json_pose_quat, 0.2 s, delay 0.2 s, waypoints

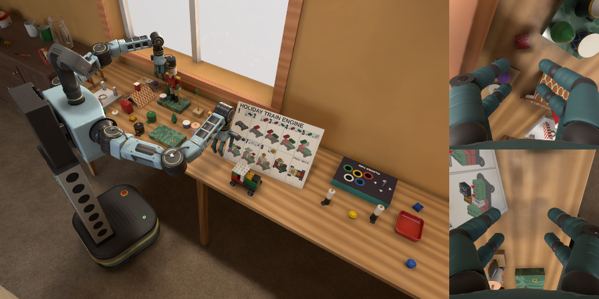R 493 -442 121, 0 0 -100, -97 -23 0, 56, tips 19 -36 131, 19 36 131, -19 36 131, -19 -36 131. L 623 257 132, 0 0 -100, -72 -69 0, 33, tips 18 25 131, 19 -24 131, -19 -25 131, -19 25 131. Base. Camera -195 -1166 1163, 48 50 -73, 74 -67 3
{"right": {"position": [0.493, -0.442, 0.121], "rotation": [0.000, 0.784, -0.621, -0.002], "gripper": 0.056, "thumb": [0.019, -0.036, 0.131], "index": [0.019, 0.036, 0.131], "middle": [-0.019, 0.036, 0.131], "ring": [-0.019, -0.036, 0.131]}, "left": {"position": [0.623, 0.257, 0.132], "rotation": [0.001, -0.920, 0.392, 0.002], "gripper": 0.033, "thumb": [0.018, 0.025, 0.131], "index": [0.019, -0.024, 0.131], "middle": [-0.019, -0.025, 0.131], "ring": [-0.019, 0.025, 0.131]}, "base": [0.000, 0.000, 0.000]}

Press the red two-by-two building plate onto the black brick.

{"right": {"position": [0.471, -0.366, 0.119], "rotation": [-0.001, 0.849, -0.528, 0.000], "gripper": 0.034, "thumb": [0.019, -0.023, 0.128], "index": [0.019, 0.018, 0.127], "middle": [-0.019, 0.017, 0.127], "ring": [-0.019, -0.017, 0.127]}, "left": {"position": [0.617, 0.259, 0.070], "rotation": [0.001, -0.918, 0.396, 0.002], "gripper": 0.034, "thumb": [0.018, 0.025, 0.132], "index": [0.019, -0.025, 0.131], "middle": [-0.019, -0.025, 0.132]}}
